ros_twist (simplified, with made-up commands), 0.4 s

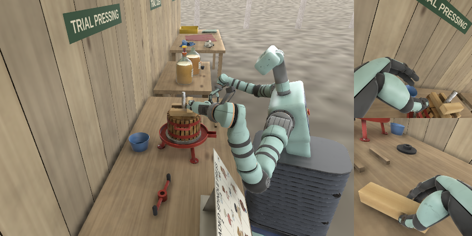R 570 -382 40, -30 40 -87, 79 61 0, 25, tips 12 18 104, 20 55 105, 5 56 105. L 416 452 431, 33 -89 -31, -94 -35 0, 34, tips 13 -15 105, 20 -62 105, 6 -63 105. Base. Camera 160 1216 816, 36 -80 -48, -91 -41 -2

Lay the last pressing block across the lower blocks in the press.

right_twist: {linear: {x: 0.046, y: 0.042, z: 0.187}, angular: {x: -0.01, y: 0.00, z: -0.06}}
right_gripper: {position: 0.010}
right_thumb: {thumb_x: 0.000, thumb_y: 0.000, thumb_z: 0.000}
right_index: {index_x: 0.000, index_y: 0.000, index_z: 0.000}
right_middle: {middle_x: 0.000, middle_y: 0.000, middle_z: 0.000}
left_twist: {linear: {x: 0.000, y: 0.000, z: 0.000}, angular: {x: 0.00, y: 0.00, z: 0.00}}
left_gripper: {position: 0.034}
left_thumb: {thumb_x: 0.000, thumb_y: 0.000, thumb_z: 0.000}
left_index: {index_x: 0.000, index_y: 0.000, index_z: 0.000}
left_middle: {middle_x: 0.000, middle_y: 0.000, middle_z: 0.000}
cmd_vel: {linear: {x: 0.000, y: 0.000}, angular: {z: 0.000}}
